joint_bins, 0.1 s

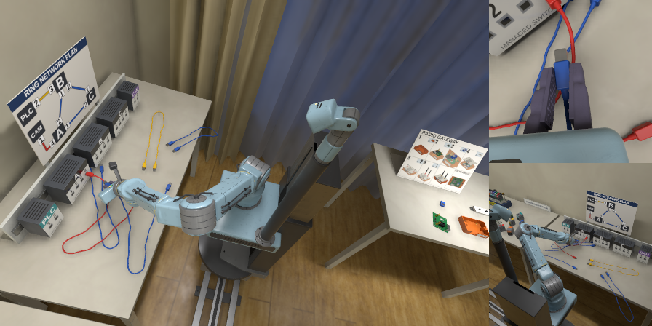R joints -69 63 -60 115 -22 -6 -85, 608 148 90, 72 -36 -60, -45 -89 -1, 15. Torso joints 485. Base. Camera 195 689 1105, -8 -63 -77, -96 -15 22

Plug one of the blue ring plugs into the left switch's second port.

132 128 129 126 130 113 124 0 128 128 128 128
